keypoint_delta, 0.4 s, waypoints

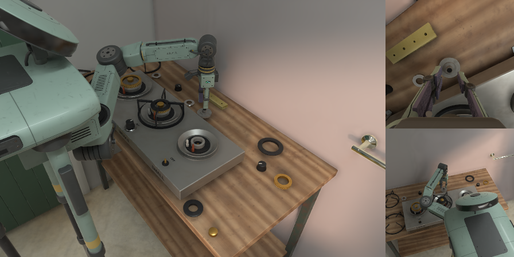R 57 759 1059, -1 100 0, 14 0 -99, 35. Base. Camera 840, 1 65 76, 100 -1 0

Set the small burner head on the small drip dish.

R500534500501500500501501500 B500500500
